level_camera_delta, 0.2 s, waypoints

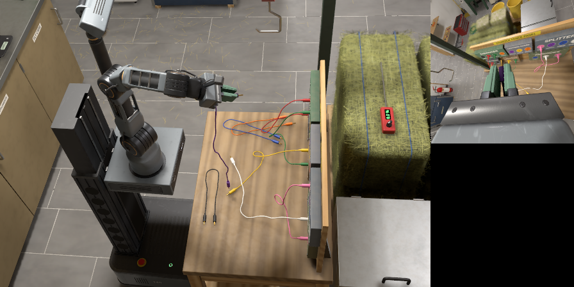R -72 1197 1104, 85 50 17, 4 26 -96, 11. Base. Camera 1812, -8 79 60, 99 10 0

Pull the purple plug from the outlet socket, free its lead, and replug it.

R500483498500499500489 B500500500
